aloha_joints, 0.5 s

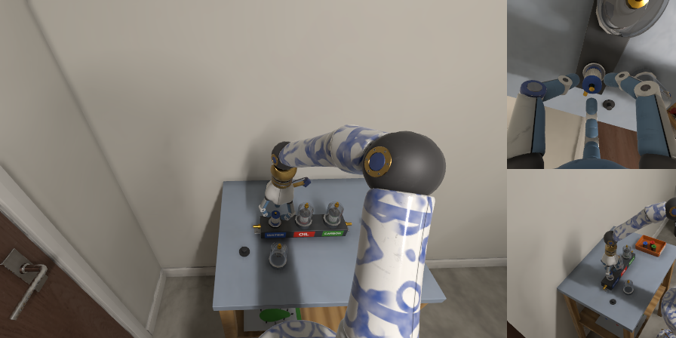R joints 22 36 37 101 -28 47 -140, 545 55 109, 8 2 -100, -97 21 -8, 39, tips 0 -27 146, 24 14 147, -24 14 147. Torso joints 577. Base. Camera 25 148 749, 76 -2 -66, -3 -100 0
[0.380, 0.622, 0.648, 1.771, -0.486, 0.823, -2.446, 0.28, 0.000, -0.027, 0.146, 0.024, 0.014, 0.147, -0.024, 0.014, 0.147, 0.577, 0.000, 0.000, 0.000]

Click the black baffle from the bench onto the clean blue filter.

[0.273, 0.578, 0.690, 1.868, -0.496, 0.823, -2.382, 0.28, 0.000, -0.027, 0.146, 0.024, 0.015, 0.147, -0.025, 0.015, 0.147, 0.577, 0.000, 0.000, 0.000]
